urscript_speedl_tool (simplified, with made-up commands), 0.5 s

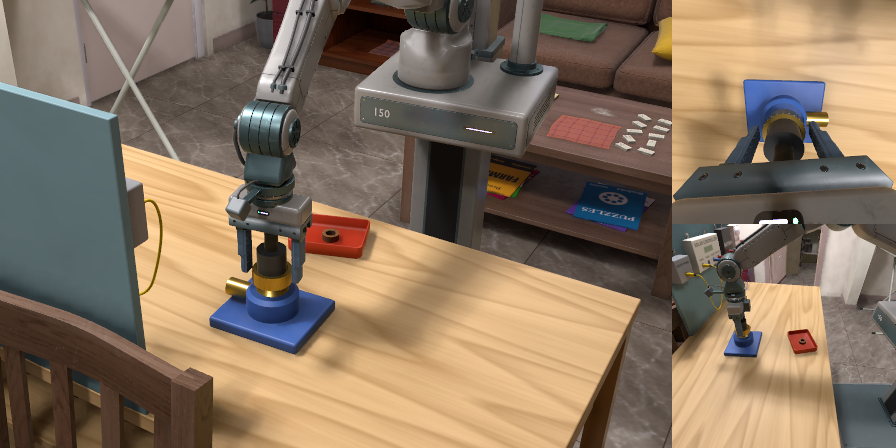R -85 695 1071, 0 100 1, -94 -1 34, 70. Base. Camera 787, 1 50 87, 100 -1 0

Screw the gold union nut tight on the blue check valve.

speedl(in_tool([0.001, 0.000, 0.001, 0.00, 0.00, -1.98]), a=5)
rq_move(94)
set_base([0.000, 0.000, 0.000])
